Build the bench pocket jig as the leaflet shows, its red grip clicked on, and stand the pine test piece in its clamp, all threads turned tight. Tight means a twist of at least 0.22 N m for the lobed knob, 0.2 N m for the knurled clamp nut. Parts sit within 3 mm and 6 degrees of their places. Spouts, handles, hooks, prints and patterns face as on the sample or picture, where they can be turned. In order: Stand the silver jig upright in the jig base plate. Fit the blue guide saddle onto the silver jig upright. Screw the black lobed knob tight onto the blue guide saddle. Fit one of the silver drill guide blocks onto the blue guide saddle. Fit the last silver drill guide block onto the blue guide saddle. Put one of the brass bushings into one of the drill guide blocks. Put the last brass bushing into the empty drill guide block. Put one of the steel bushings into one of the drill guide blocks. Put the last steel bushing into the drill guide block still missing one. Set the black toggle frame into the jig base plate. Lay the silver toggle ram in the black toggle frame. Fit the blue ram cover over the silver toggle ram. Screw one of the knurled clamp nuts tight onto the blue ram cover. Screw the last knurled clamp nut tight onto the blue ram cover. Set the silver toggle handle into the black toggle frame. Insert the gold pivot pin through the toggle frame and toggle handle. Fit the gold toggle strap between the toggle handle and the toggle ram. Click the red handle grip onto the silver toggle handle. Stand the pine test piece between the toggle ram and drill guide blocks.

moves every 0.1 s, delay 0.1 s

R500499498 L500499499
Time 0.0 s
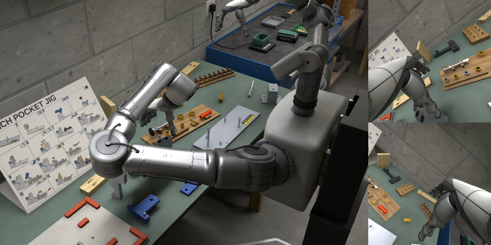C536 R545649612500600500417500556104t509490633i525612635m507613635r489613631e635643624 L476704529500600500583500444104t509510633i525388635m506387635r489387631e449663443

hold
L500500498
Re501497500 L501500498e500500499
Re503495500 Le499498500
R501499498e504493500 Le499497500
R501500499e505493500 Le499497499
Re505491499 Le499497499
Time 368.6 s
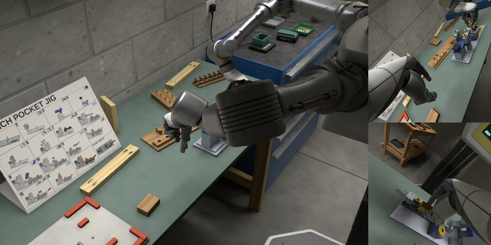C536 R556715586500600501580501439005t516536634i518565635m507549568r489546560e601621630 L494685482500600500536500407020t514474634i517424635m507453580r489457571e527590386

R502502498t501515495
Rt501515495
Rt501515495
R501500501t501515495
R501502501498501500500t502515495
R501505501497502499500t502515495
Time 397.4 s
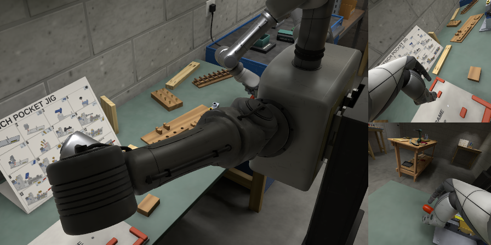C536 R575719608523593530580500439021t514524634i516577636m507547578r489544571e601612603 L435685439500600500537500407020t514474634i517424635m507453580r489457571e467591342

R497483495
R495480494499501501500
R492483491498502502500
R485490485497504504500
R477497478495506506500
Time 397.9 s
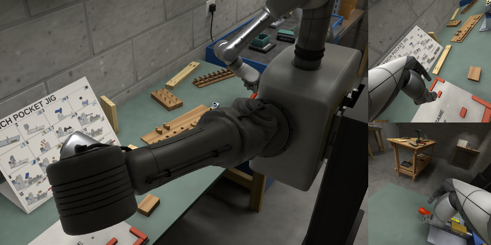C536 R572711605522593529579500438021t514524634i516577636m506547580r489544571e603608602 L435685439500600500537500407020t514474634i517424635m507453580r489457571e467591342

R469500472493508508500
R464501467491509510500e483500501
R462502465490509510500
R462502465490509510500
R463504466490509509500
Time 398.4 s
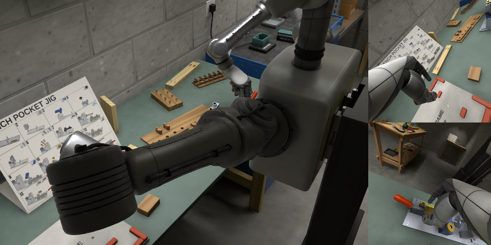C536 R556711590511598514570503428021t514524634i516577636m506547580r489544571e597608602 L435685439500600500537500407020t514474634i517424635m507453580r489457571e467591342

R468505471491508508500
R477505478493506506500
R486503486496504504500
R494501494498502502500
R499499498499501501500
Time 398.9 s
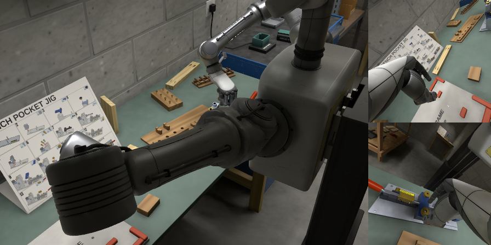C536 R540714576501600501560500420021t514524634i516577636m506547580r489544571e591612603 L435685439500600500537500407020t514474634i517424635m507453580r489457571e467591342

hold
hold
R502506501i500499500
R502513501t500505499i500495499e493504500
R502515500t500501500i500498500e492506500
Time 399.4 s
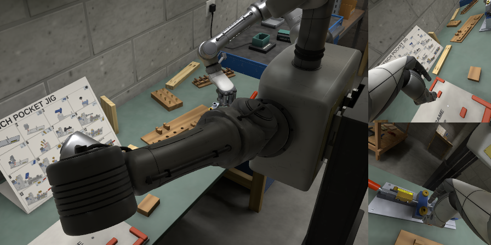C536 R540714576500600500559500420021t514524634i517577636m506547580r489544571e591613603 L435685439500600500537500407020t514474634i517424635m507453580r489457571e467591342

R501513500t500503500i500497500
R501508499500500501500t500507499i500492499m500500498r500500498
Rt500499500i499500500m500500501r500500501
Rr500500501
Rt499496501i499505500
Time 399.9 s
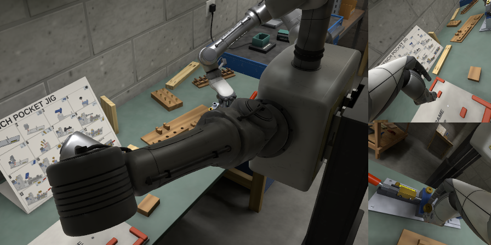C536 R540720576500600500559500419013t515530633i517571635m506547579r489544570e589615603 L435685439500600500537500407020t514474634i517424635m507453580r489457571e468591342

R501499500i500502500
Rt500501500i500497500
R501499500t501505500i500493500
R501498500t501506500i501490500
Ri500495500
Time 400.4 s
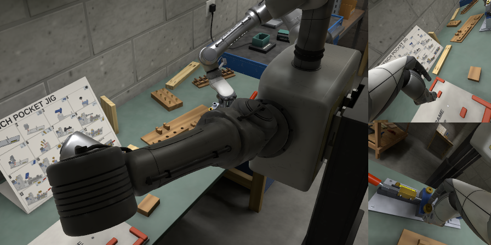C536 R540720576500600500559500419014t515529634i516571636m506547581r489544572e589615603 L435685439500600500537500407020t514474634i517424635m507453580r489457571e468591342

Rt501504500i500500499
Rt501512496i502484495m500500499r500500499
Rt504535485i507462482m500500497r500500497
Rt508552469i512447465m500500496
Rt509555463i514444458m500500496r500500497
Rt509554464m500500497r500500497
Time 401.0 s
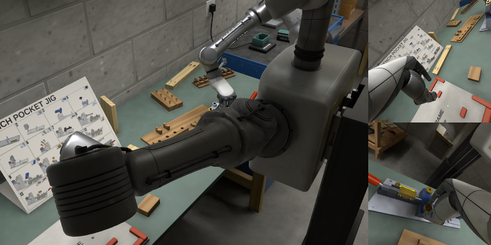C536 R540720576500600500559500419007t516535633i516569635m507547577r489544569e589615603 L435685439500600500537500407020t514474634i517424635m507453580r489457571e468591342

R502499499500504500500t508552466m500500497r500500497
R503498498500519500500t507549468i514441458m500500497r500500497
R503498497500535500500t507548468m500500497r500501497
R504498497500543500500t507548468i514440458m500500497r500501497e528495500
R504498498499545500500t507548467m500500497r500501497e532490498
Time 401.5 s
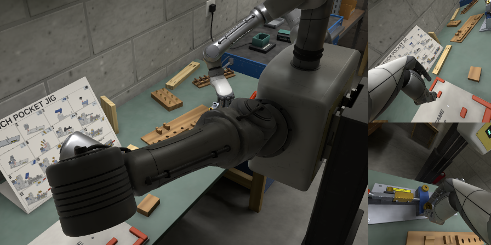C536 R540720577500600501537501407005t517538632i517572634m507547573r489544564e594615603 L435685439500600500537500407020t514474634i517424635m507453580r489457571e468591342

R503499498499545500500t507549467m500500497e532491497
R503498497499541500500t507549467m500501497r500501498
R502498497500527501500t507549467
R503499496t508550465i512441460m500501499r500502499
Rt508549465i514442461
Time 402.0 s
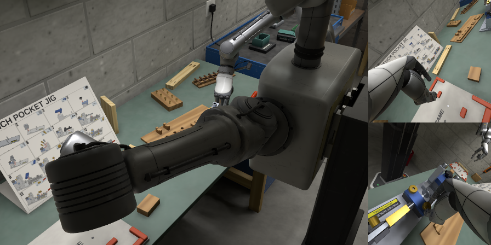C536 R539720577500600501469500405005t517539632i516571634m507548568r489546561e608611602 L435685439500600500537500407020t514474634i517424635m507453580r489457571e467590342

Rt508549466
Rt505537480i509455478
Rt501512496i502485496
Rt500499500i500501500
R505499497
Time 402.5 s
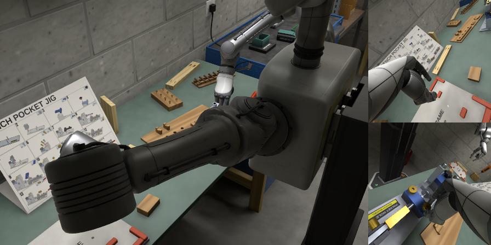C536 R539720577499600500469500405008t516536633i516570634m507548568r489547560e609611602 L435685439500600500537500407020t514474634i517424635m507453580r489457571e467590342

Ri500502500
Rt501503499i500501500
Rt500501499i500503500
Rt500500499i500504500
hold
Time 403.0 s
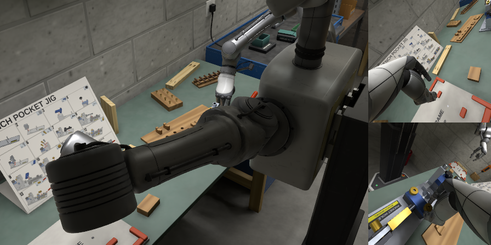C536 R540720576500600500468500405012t516533633i516575634m507548568r489547560e610611601 L435685439500600500537500407020t514474634i517424635m507453580r489457571e467590343

Rt500500499i500501500
Rt500501499i500498500
Rt500501499i500497500
Rt500502498i500497500
R501497499t499494502i500503501m500499512r500496511
R501490499t498492503i500502502m500499509r500497508
